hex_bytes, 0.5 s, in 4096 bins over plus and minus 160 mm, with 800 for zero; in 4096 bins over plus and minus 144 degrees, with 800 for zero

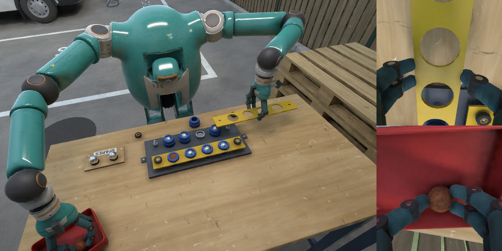R -335 614 173, 20 95 -24, 77 0 64, 23, tips 0 -21 144, 12 21 146, -12 19 146. L 248 556 635, 0 100 2, 24 2 -97, 52, tips 0 34 145, 12 -35 146, -12 -35 146. Base. Camera 1493, -4 70 71, 100 5 0

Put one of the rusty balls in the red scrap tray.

802803804800800800AE680075481F80089781380089E812800800800800800800B5C800800800800800800800800800800800800
